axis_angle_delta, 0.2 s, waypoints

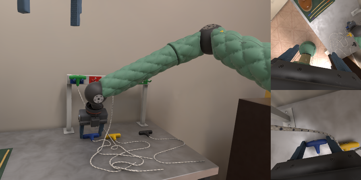R 801 -452 838, 27 -22 -94, -62 -78 0, 69. L 632 -115 1249, 0 0 -100, 0 -100 0, 110. Camera 305 162 1172, 43 -89 -16, -89 -44 7

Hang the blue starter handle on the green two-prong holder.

right position: -0.4 0.9 2.0; rotation: -0.53 -0.85 0.03 0.6; gripper: 5.9
left position: 0.0 0.0 0.0; rotation: -0.77 -0.64 0.00 0.1
